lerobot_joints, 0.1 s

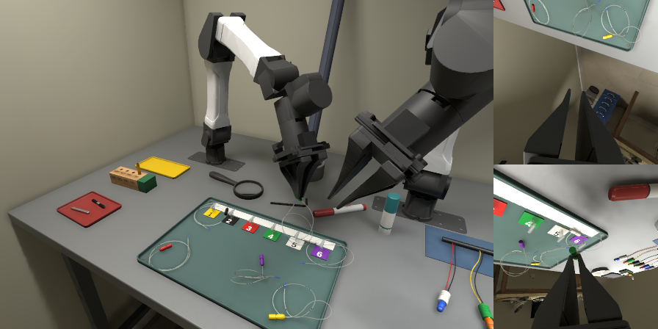R joints 64 8 106 31 97 10, 251 59 89, 36 44 -82, -78 62 -1, 7. L joints 7 3 90 52 60 6, 420 168 211, 44 -56 -70, 30 83 -47, 14. Camera 751 217 422, -77 -44 -46, -49 87 -1
{"right_j1.pos": 63.9, "right_j2.pos": 8.4, "right_j3.pos": 106.2, "right_j4.pos": 31.5, "right_j5.pos": 97.2, "right_j6.pos": 9.9, "right_grip.pos": 10, "left_j1.pos": 6.6, "left_j2.pos": 2.7, "left_j3.pos": 90.0, "left_j4.pos": 51.6, "left_j5.pos": 59.9, "left_j6.pos": 6.4, "left_grip.pos": 19}

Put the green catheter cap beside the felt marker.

{"right_j1.pos": 63.2, "right_j2.pos": 8.6, "right_j3.pos": 110.1, "right_j4.pos": 28.1, "right_j5.pos": 97.0, "right_j6.pos": 9.2, "right_grip.pos": 9, "left_j1.pos": 6.6, "left_j2.pos": 2.7, "left_j3.pos": 90.0, "left_j4.pos": 51.6, "left_j5.pos": 59.9, "left_j6.pos": 6.4, "left_grip.pos": 18}
